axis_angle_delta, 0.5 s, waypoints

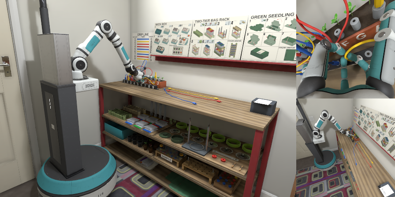R 733 -15 842, 83 13 -54, -53 -8 -84, 11, tips 0 -15 133, 111 -36 131, 10 6 130, -11 6 130, -113 -37 128. Base. Camera -622 -1312 1173, 71 65 -27, 68 -74 2

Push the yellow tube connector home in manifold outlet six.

position: -0.2 0.0 0.4; rotation: -0.16 0.98 -0.09 0.6; gripper: 7.2; thumb: 0.0 -1.4 0.0; index: 0.1 -0.1 -0.1; middle: 1.0 4.2 0.7; ring: -0.8 4.1 0.5; little: 0.0 0.0 0.0
base: 0.0 0.0 0.0
